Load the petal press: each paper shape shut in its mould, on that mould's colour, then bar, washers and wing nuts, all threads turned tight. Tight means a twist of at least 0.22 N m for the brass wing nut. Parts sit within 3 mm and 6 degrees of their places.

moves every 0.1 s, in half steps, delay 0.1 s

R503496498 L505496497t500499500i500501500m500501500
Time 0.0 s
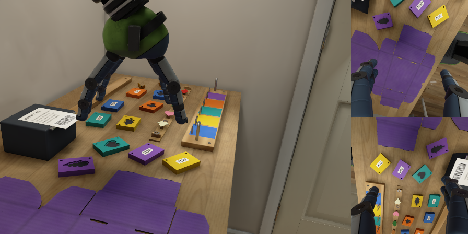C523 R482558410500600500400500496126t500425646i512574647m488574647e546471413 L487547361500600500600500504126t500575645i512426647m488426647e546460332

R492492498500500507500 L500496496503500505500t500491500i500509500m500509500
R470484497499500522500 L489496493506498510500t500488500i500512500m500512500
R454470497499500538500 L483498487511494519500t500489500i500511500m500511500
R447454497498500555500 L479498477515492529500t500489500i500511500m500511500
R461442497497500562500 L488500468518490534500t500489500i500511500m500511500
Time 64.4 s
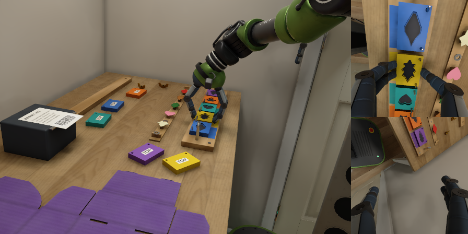C523 R595542522467591524426459554126t500425646i512574647m488574647e668480465 L528586459501600498402501521047t500531645i512467647m488467647e568494382

Lt500503500i500497500m500497500
Lt500504500i500496500m500496500
Lt500507500i500495500m500495500
Lt500506500i500494500m500494500
L502500499m500494500
Li500496499m500495500
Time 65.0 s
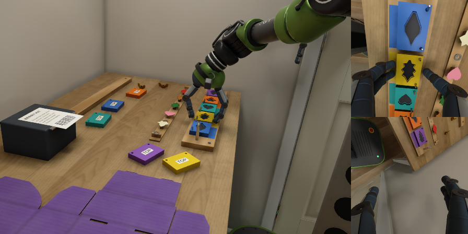C523 R595542522467591524426459554126t500425646i512574647m488574647e668481465 L528586459501600498402501521059t500538645i512462647m488461646e568494382

Li500497500
Li500499500
Li500502500m500500501
L500492500i500503500m500501500
L500482500m500502500
L500474500m500503500
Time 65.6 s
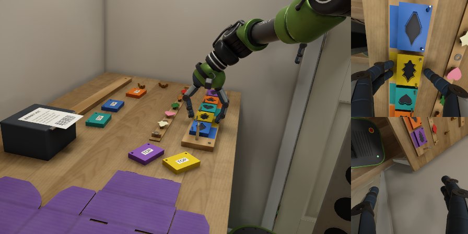C523 R595542522467591524426459554126t500425646i512574647m488574647e668480465 L528585459501600498402501521061t500538645i512461646m488459647e568494382

L500474500m500503500
L500480500
L500488500
hold
hold
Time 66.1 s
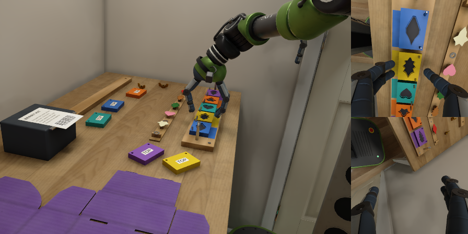C523 R595542522467591524426459554126t500425646i512574647m488574647e668480465 L528581459501600498402501521059t500538645i512462646m488462647e568493380

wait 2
Lt500506502i500495502m500495502
Lt500518504i500483503m500483503
Lt500529502i500476502m500476502
Lt500528499i500470498m500470498
Lt500521497
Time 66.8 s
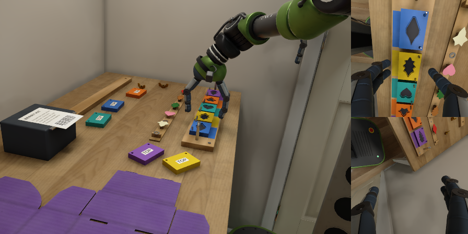C523 R595542522467591524426459554126t500425646i512574647m488574647e668480465 L528581459501600498402501521099t500560649i512444650m488444650e568493380

hold
Li500495499m500495499
hold
L500498500500498500500t500496500i500504500m500504500
L497494499502486499500t500488500i500512500m500512500
